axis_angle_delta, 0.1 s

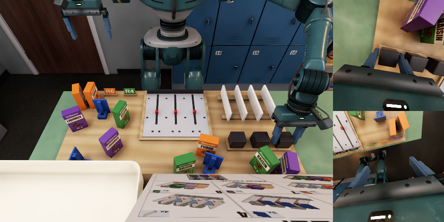R 304 -285 1115, 0 0 -100, 0 -100 0, 110. L 592 353 901, 25 0 -97, -1 -100 0, 53. Base. Camera 929 -23 1447, -65 -1 -76, 0 100 -1

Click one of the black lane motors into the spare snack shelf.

left position: 0.0 0.0 0.0; rotation: 0.17 0.06 0.98 0.1; gripper: 3.6
base: 0.0 0.0 0.0
